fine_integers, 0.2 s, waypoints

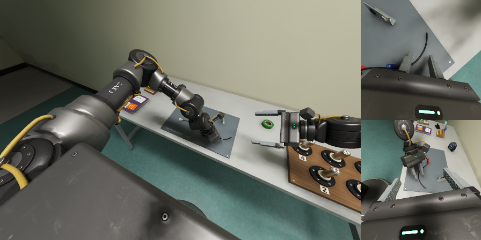R 520 -101 215, 7 87 -50, 91 15 38, 110. L 536 20 42, 42 -45 -79, -74 -68 0, 40. Camera 120 36 598, 58 30 -76, 46 -89 0
51985,-10081,21450,-13258,-19457,-11838,11000,53586,1963,4225,25144,-11056,8663,3956

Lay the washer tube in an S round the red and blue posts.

51960,-10055,21487,-13256,-19462,-11844,11000,49989,4613,12551,25166,-11017,8684,3956
